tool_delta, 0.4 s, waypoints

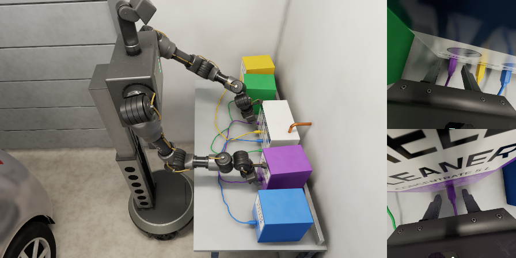R 272 1176 685, 46 89 5, 9 1 -100, 50. L 328 1176 1082, 46 89 0, -1 0 -100, 50. Base. Camera 1234, -3 75 66, 100 4 0

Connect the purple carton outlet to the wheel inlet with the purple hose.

R490500446499500501500 L492501447500501499500 B500500500
